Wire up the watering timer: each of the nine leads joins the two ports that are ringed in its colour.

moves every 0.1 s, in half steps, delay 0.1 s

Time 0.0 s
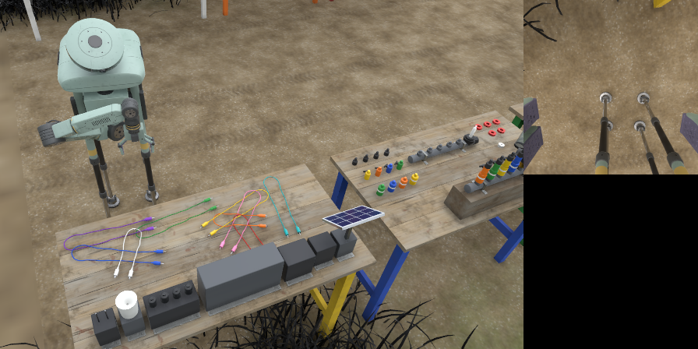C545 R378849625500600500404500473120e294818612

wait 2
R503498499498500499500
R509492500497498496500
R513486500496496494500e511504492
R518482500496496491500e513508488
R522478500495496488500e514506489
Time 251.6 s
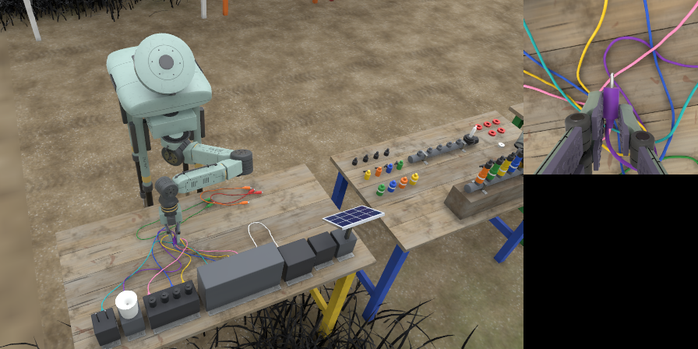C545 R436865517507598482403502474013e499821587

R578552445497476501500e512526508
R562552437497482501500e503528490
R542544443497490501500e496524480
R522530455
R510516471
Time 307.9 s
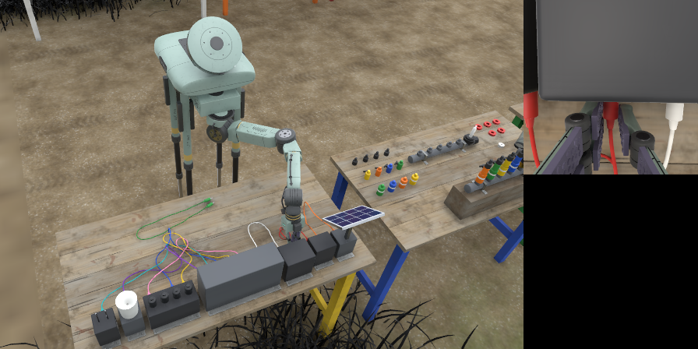C545 R556880528509598481410500457014e548825629

R508502484
R503502495495500497500
R500500504498500499500
R497500505
hold
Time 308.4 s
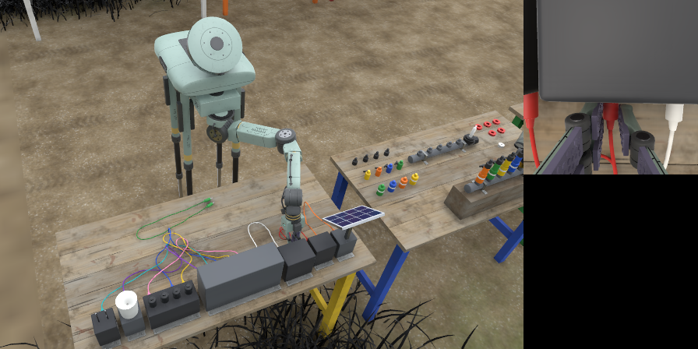C545 R556880527509598481410500457014e548825629

R498500504
hold
R498500504502500501512
hold
hold
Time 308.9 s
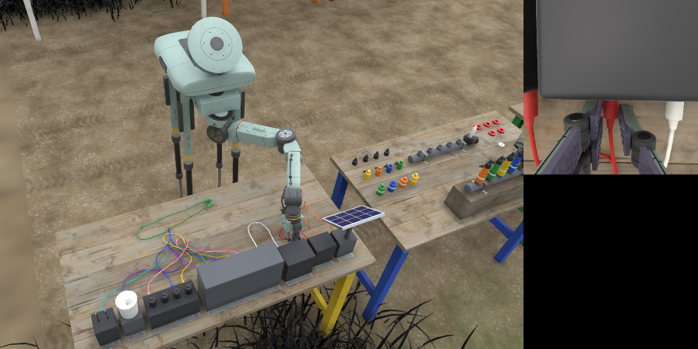C545 R556880528509598481410500457018e548825630

hold
R499496502
R496482509
R489464522
R481454538502500501500e506468534
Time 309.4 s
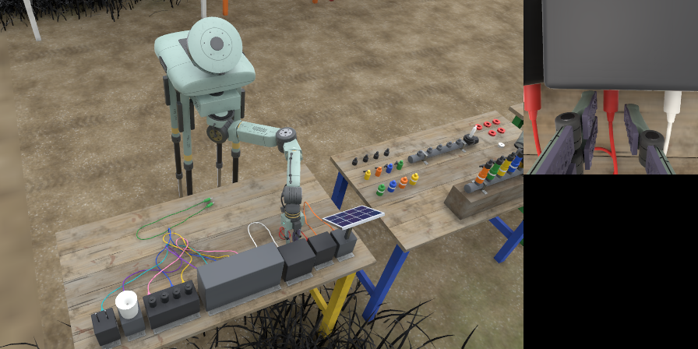C545 R555877529509598481410500457026e548825631

R475454550504500502500e507464541
R480462546504500502500e506472538
R484474532e504482524
R492488516e502492510
Re499496502
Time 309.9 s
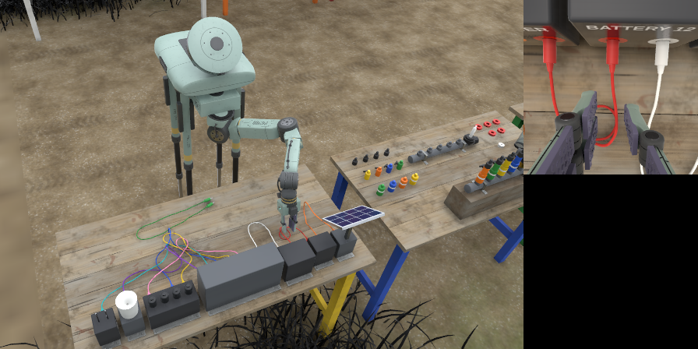C545 R550867540509598483410500457026e550817640

R500500500501500503500
R500500500
hold
R500500504500498500500
R501502525501486498500
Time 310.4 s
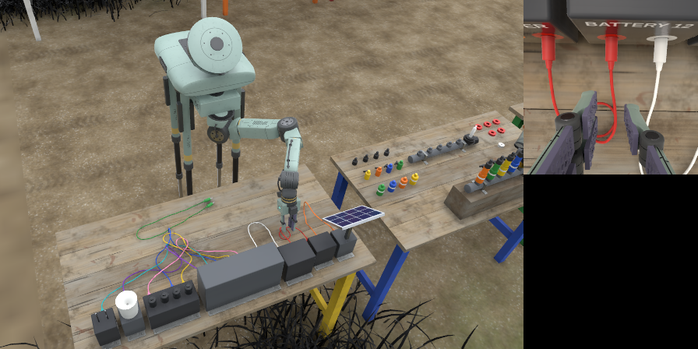C545 R550867540508598483410500457026e550817640

R503504553501470498500e515500543
R502504586501452498500e522504569
R503506611503438499500e519498588
R504506624503432499500e517504593
R504508629503428499500
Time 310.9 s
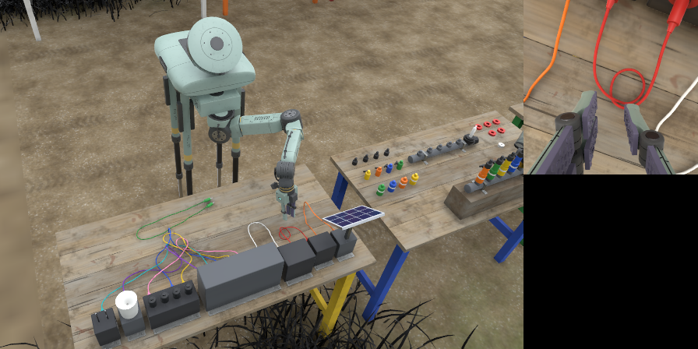C545 R551868561515598488434501425026e554816654

R505508631504426502500
R504508633504424502500
R504508633504424500500e483476599
R503508631505426503500e475474597
R504508633505426503500e469480599
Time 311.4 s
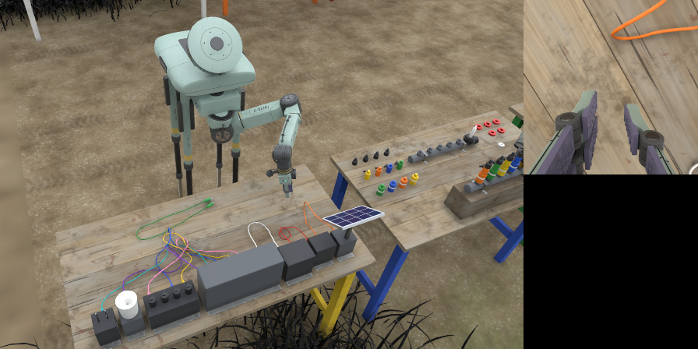C545 R553871597519598502498503400026e554814682

R503506631505428503500e463484598
R503506626504430502500e460492596
R501506612504436502500e471522586
R500506587503450504500e479528565
R500506558503466504500e482514545
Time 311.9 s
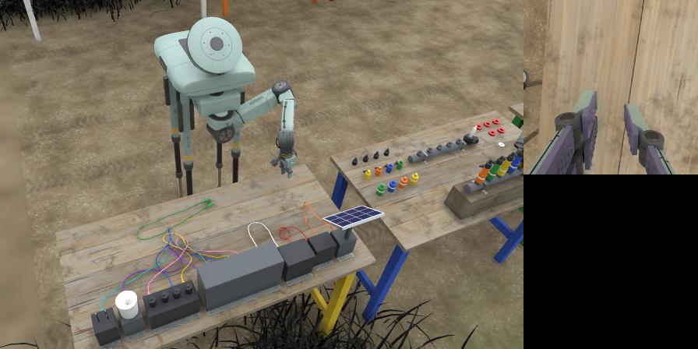C545 R554872629513598514557505418026e546813708

R501502530502482501500
hold
hold
R500500500502500501500
hold
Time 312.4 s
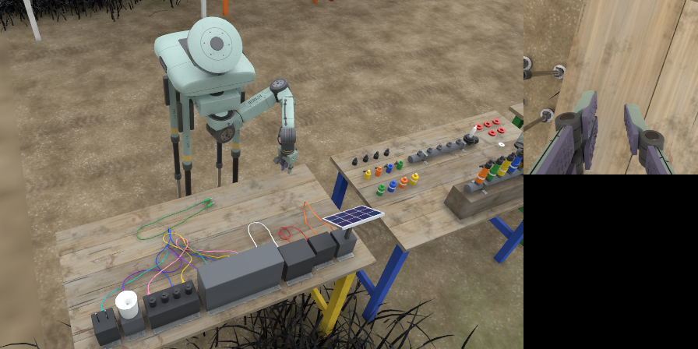C545 R554873634510598516566506425026e543814715

B500498500
B500494500
B501490500
B501486500
B501482500
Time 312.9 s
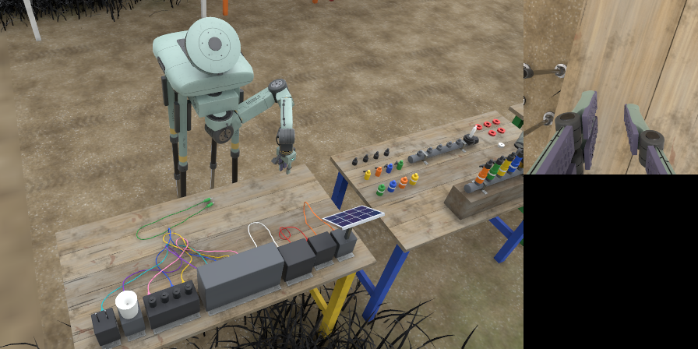C545 R552873633510598517566506425026e541814713

R500500500 B501479500
B501475500
B501471500
B502469500
B502466500
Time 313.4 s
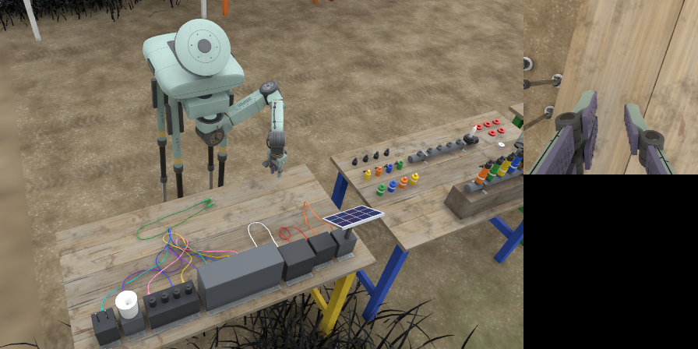C545 R540873627510598517566506425026e530814708

B502464500
B502462500
B502460500
B502458499
B502457499
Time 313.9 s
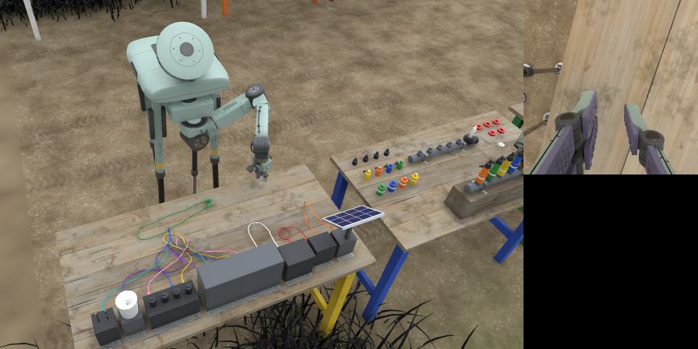C545 R522873617510598517566506425026e513814698

B503456500
B503455500
B502456500
B502457500
B502458500
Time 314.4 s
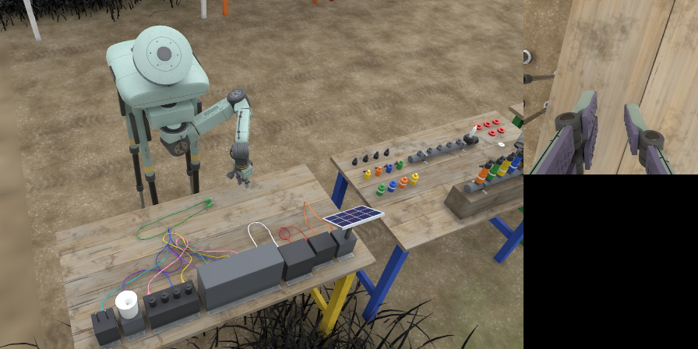C545 R500873606510598517566506425026e491814687

B502459500
B502459500
B502462500
B502464500
B502466500
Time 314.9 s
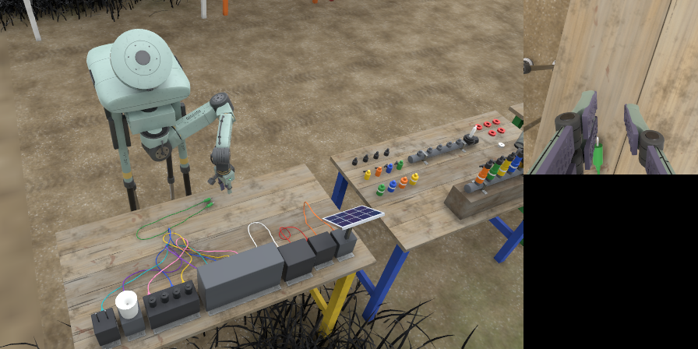C545 R481873596510598517566506425026e472814676

B502468500
B502471500
B501475500
B501479499
B501482499
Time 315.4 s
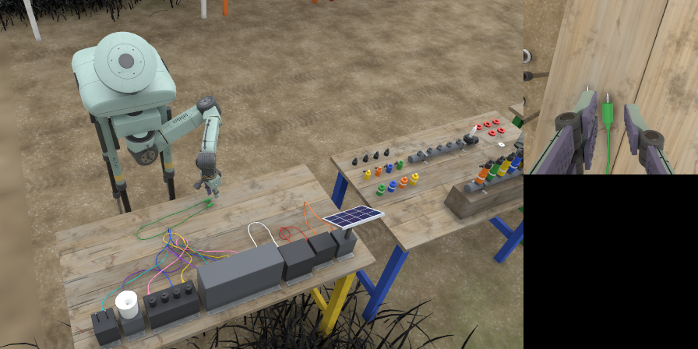C545 R467873588510598517566506425026e457814669

B501486500
B500490500
B500494500
hold
hold
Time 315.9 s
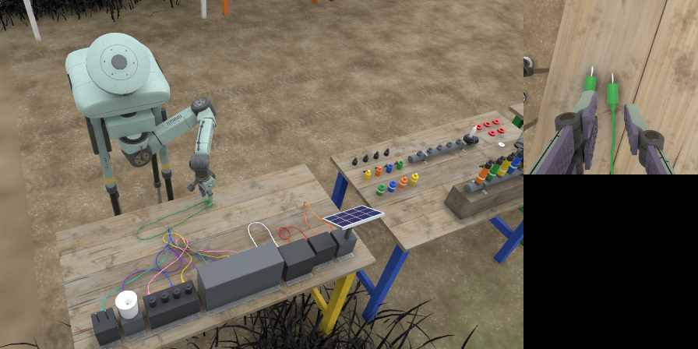C545 R461873585510598517565506425026e451814665

hold
hold
R500504500
R498524499500498500500
R496548500
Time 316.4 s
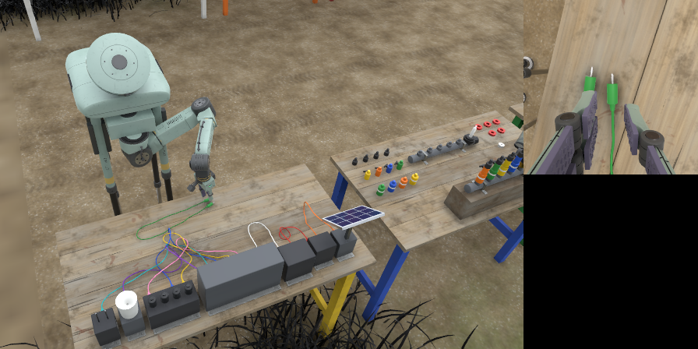C545 R462874585510598517566506425026e451814665

R494562499500496500500
R496566498
R498554499
R500536500e504512500
R500518500
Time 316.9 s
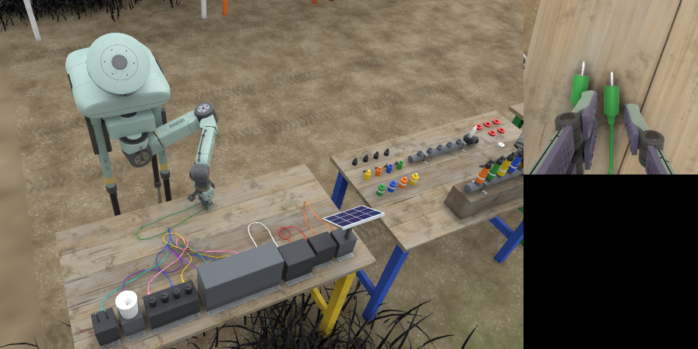C545 R461889585509598517567506426026e454821665

hold
R500502500
hold
R500502500500500500490
R500502500500500500490
R500502500500500500490
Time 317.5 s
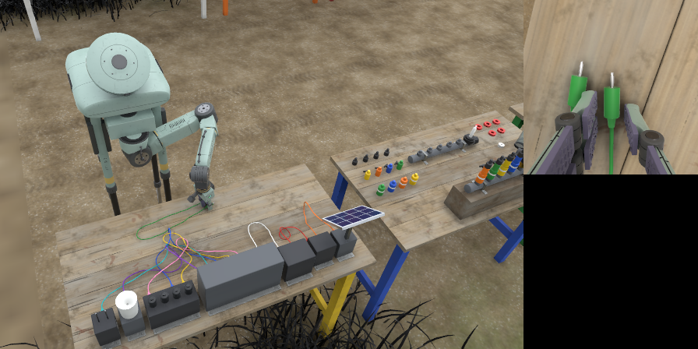C545 R461890585509598517567506426026e454822665

R501502498498500499478
hold
hold
hold
hold
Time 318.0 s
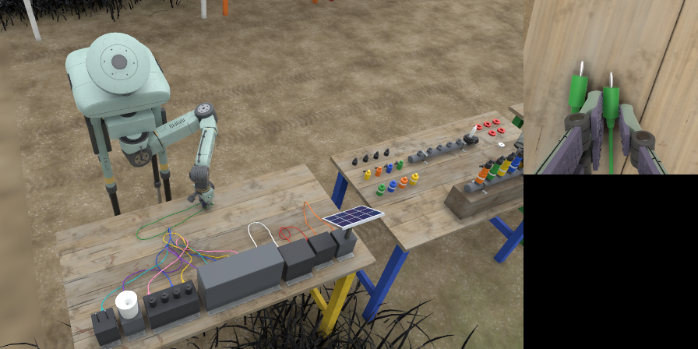C545 R460890585509598517567506426014e454822665

R501498498
R501478498
R503452499
R506422496500506500500
R513404486502516501500e491458487
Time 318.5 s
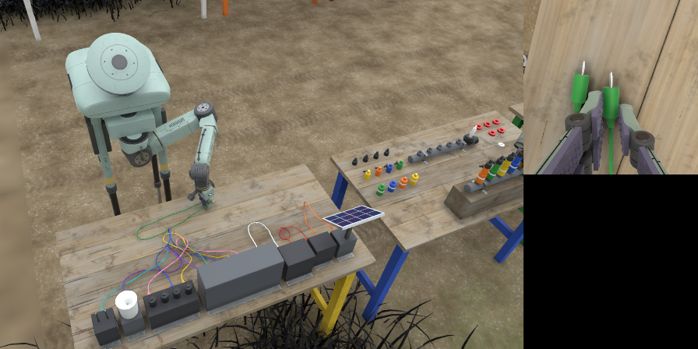C545 R461885585510598516567506426013e453820665

R531420464500538500500e506472470
R549446440499560497500e522496455
R558478431499570497500e531516450
R560500427499574497500e532526453
R560510427497576496500e529530459
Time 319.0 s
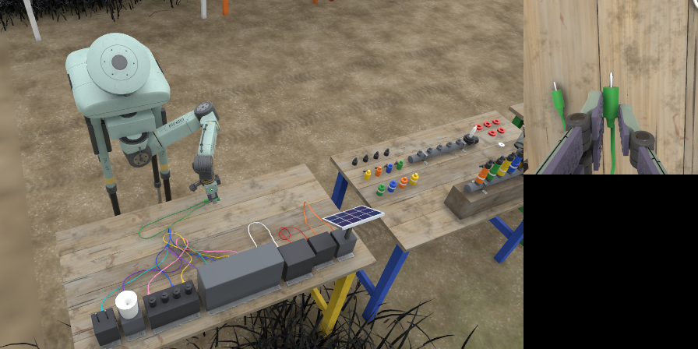C545 R470868573516598511532505405013e456816657

R561512425495576497500e526534459
R560512427496576498500e524534460
R561512425496576498500e523534458
R560512427495576497500e521534457
R561512425495576497500e520534450
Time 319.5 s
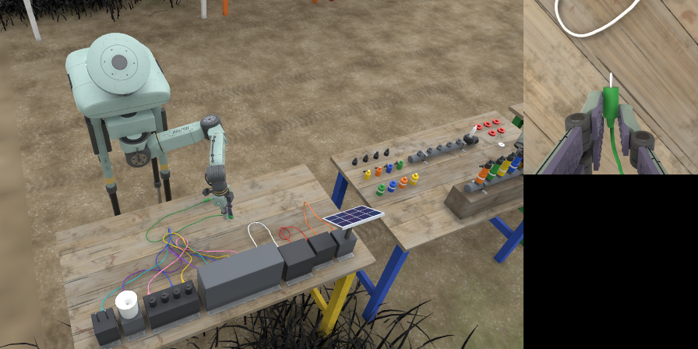C545 R486870553518598496463503407013e463825644

R563514422496576498500e519532438
R564520415496572500500e517534428
R559526415496558500500e513526418
R551532423496540498500
R536528440499522497500
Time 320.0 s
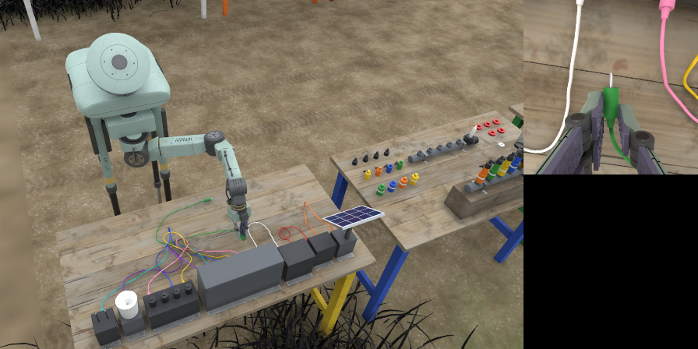C545 R501874534510598483416499445013e467833626

R522524460
R511514478
hold
hold
hold
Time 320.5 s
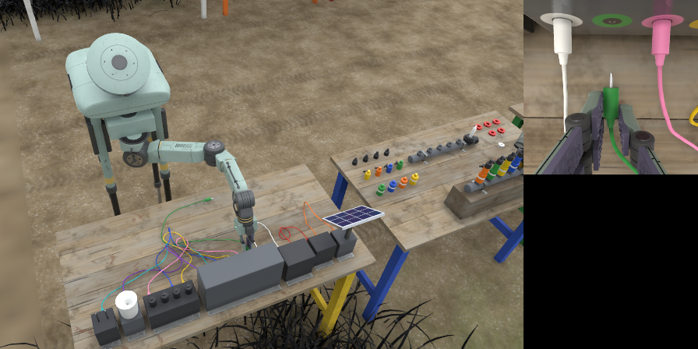C545 R507880522509598481409500458013e467836615

hold
hold
hold
hold
hold
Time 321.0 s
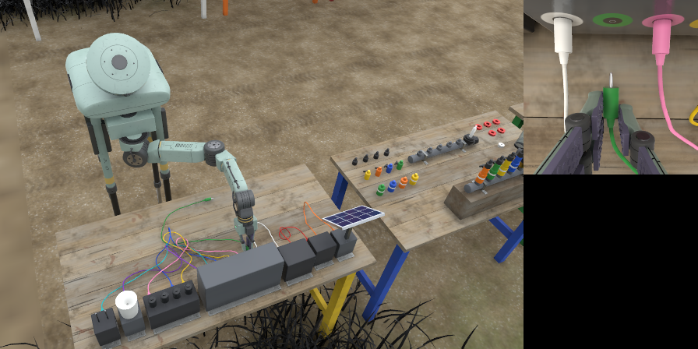C545 R507880522509598481409500457013e467836615

hold
R509500482
R517500466500502500500
R516500463
R512500470501502498500
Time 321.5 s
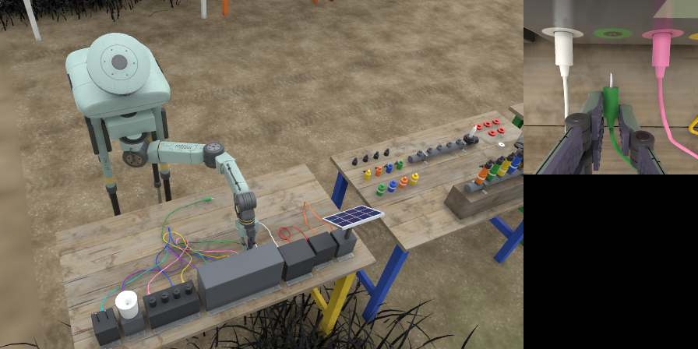C545 R509880519508598481409499458013e467836610

R511500477
R509500482
R508500484
R507500486
R506500487e495494487
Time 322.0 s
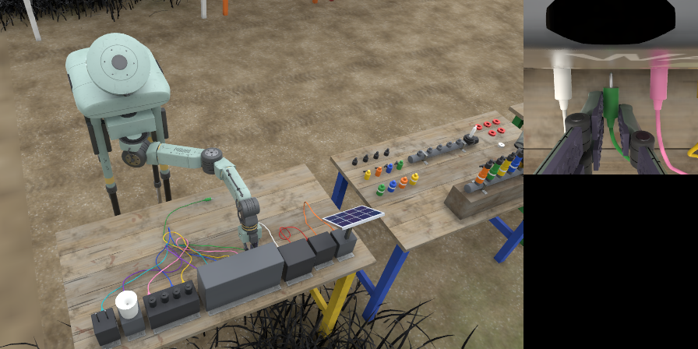C545 R512880512508598482409500459013e465836602

R506500487498500499500e496494489
R507500486496500498500
R508500484495500497500
R509500482495500497500
R509500478
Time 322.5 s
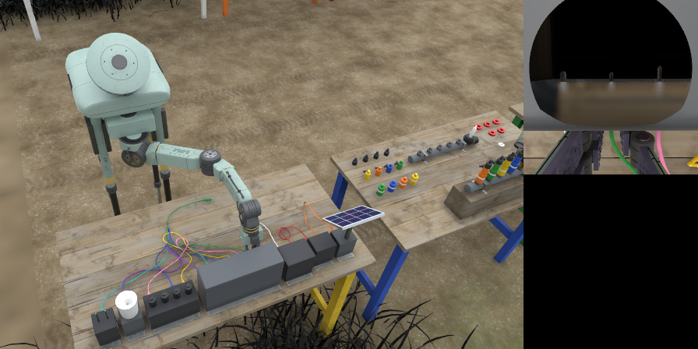C545 R513880510509598481409500459013e464836599

R510502476
R509502478495500497500
hold
R509502482
R504502493495500496500
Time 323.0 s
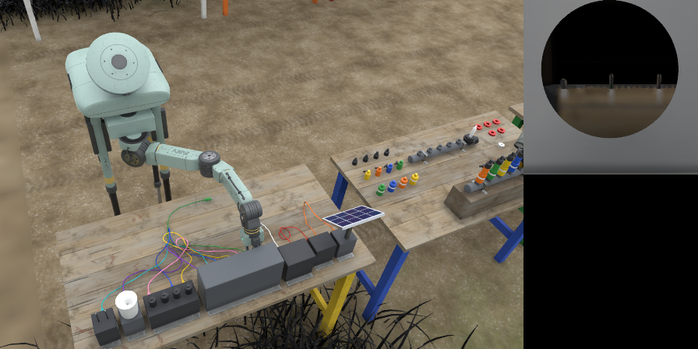C545 R514880508508598481409500459014e464836596

R499502502497500496500
R498500504498500499500
R496500503
hold
hold
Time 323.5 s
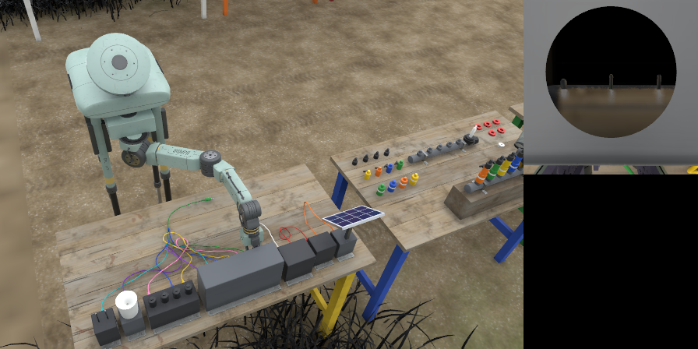C545 R514880508510597480409500458013e464836598

R498500504502500501512
hold
hold
hold
hold
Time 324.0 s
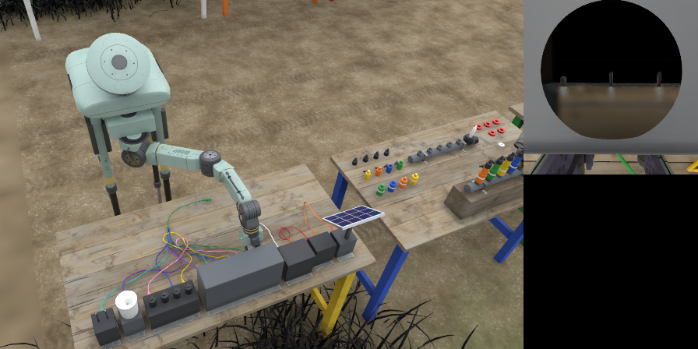C545 R513880509509598480409500458026e464836598

hold
R497490505
R493474514
R486458529
R478452545502500501500e507470546
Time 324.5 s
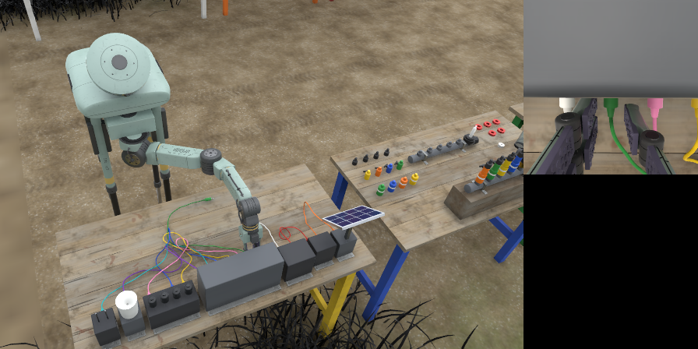C545 R512876511509598481409500458026e465835600

R476456549503500504500e504470546
R481468540503500504500
R488482525
hold
hold
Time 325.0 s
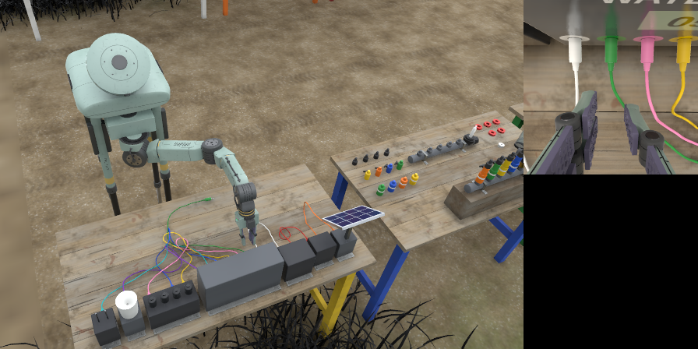C545 R508867521508598482409500458026e466829611

hold
hold
R486502520500488500500
R470504543501472498500
R454504567503456499500e500492582
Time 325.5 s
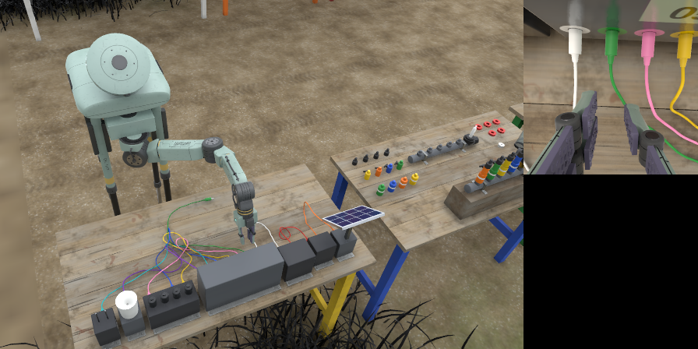C545 R506868523509598483412500453026e466829613

R442504583503444499500e495484593
R433506596503436499500e489486601
R429508601502432501500e483484594
R427508605504430502500e477480589
R426508606504430502500e472478584
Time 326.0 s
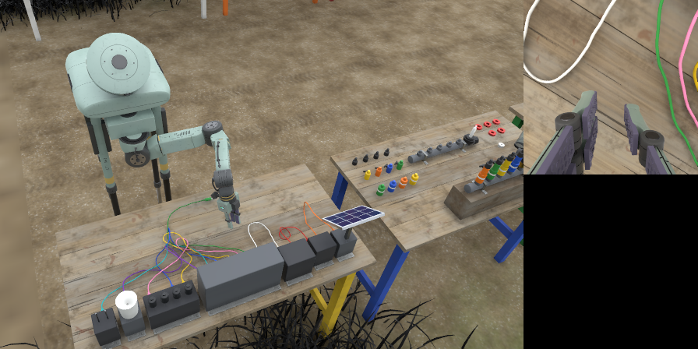C545 R489869547518598492450502413026e465826638

R426508602504432502500e469478576
R426508602503432504500e466480575
R425508604503430504500e461482576
R429506601503432504500e457480570
R433506596505436504500e455480565
